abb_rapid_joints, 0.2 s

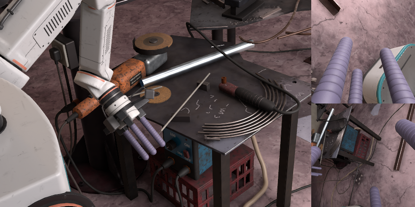R joints 144 64 17 96 18 -44 98, 681 -332 736, 50 75 -44, 82 -57 -2, 116. L joints 125 8 -29 121 107 -81 80, 462 281 525, 24 -71 -66, -42 -69 59, 47. Torso joints 410. Camera -13 -632 1377, 39 72 -57, 85 -53 -8
T_ROB_R: MoveAbsJ [143.9,64.4,17.0,96.1,17.7,-44.5,98.4], vmax, fine, tool0;
T_ROB_R: g_MoveTo 116.0;
T_ROB_L: MoveAbsJ [124.6,8.0,-29.1,120.7,106.7,-80.7,79.5], vmax, fine, tool0;
T_ROB_L: g_MoveTo 46.5;
Set_torso [409.5];

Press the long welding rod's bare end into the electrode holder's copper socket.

T_ROB_L: MoveAbsJ [124.7,8.0,-29.1,120.7,106.6,-80.8,79.5], vmax, fine, tool0;
